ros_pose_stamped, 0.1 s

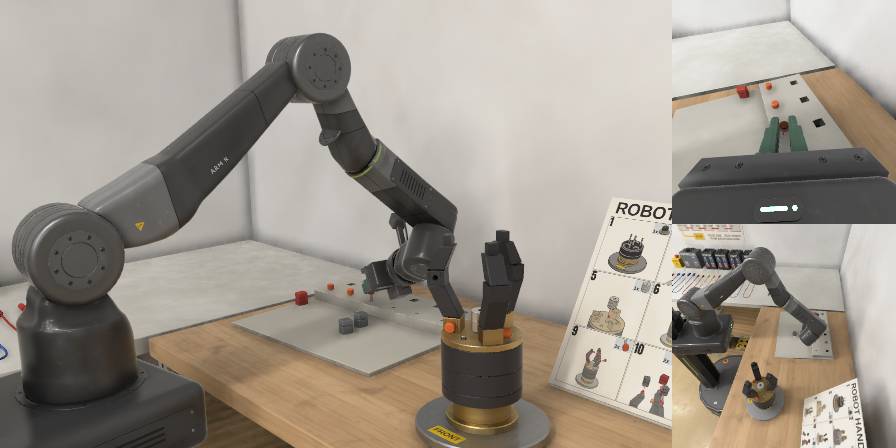R 689 18 60, 31 83 -47, 94 -35 0, 13. Base. Camera -393 -896 466, 72 67 -19, 67 -74 -4
pose: {position: {x: 0.6895, y: 0.0183, z: 0.0601}, orientation: {x: -0.703, y: -0.489, z: -0.423, w: 0.295}}
gripper: {position: 0.0127}
base: {forward: 0.0000, left: 0.0000, turn_left: 0.000}

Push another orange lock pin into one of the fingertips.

pose: {position: {x: 0.6865, y: 0.0137, z: 0.0834}, orientation: {x: -0.706, y: -0.490, z: -0.418, w: 0.293}}
gripper: {position: 0.0000}
base: {forward: -0.0001, left: 0.0000, turn_left: 0.000}
